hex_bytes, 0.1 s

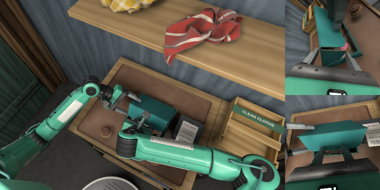R 16 738 261, 27 75 60, 91 0 -41, 52. L -36 764 349, 78 60 -15, -60 69 -40, 85. Base. Camera 901, 1 88 47, 100 -1 0

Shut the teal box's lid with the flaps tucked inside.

7D780181B8008008008617EA81C7E17627E98863B4800800800
